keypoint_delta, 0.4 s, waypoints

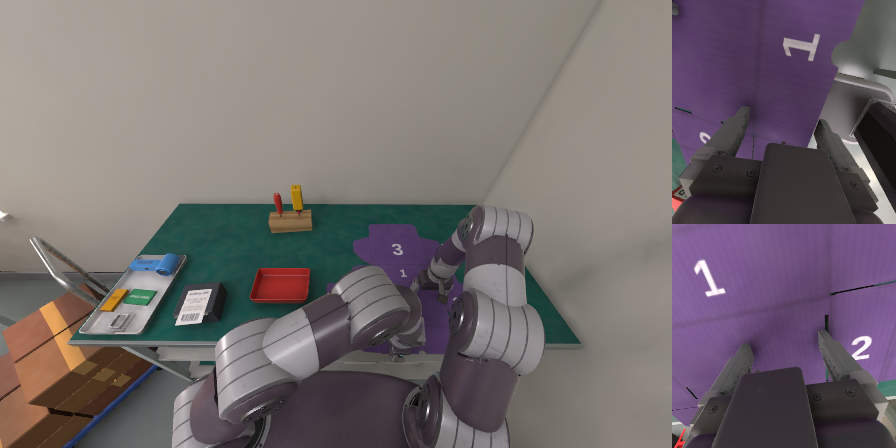R 328 746 404, 0 100 1, 100 0 -1, 94. L 172 753 253, 1 97 22, 0 22 -97, 94. Base. Head 1 44. Camera 761, 0 70 72, 100 0 0

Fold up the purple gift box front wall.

R499510499497501500506500500 L501492513499501499499501499 B500500500
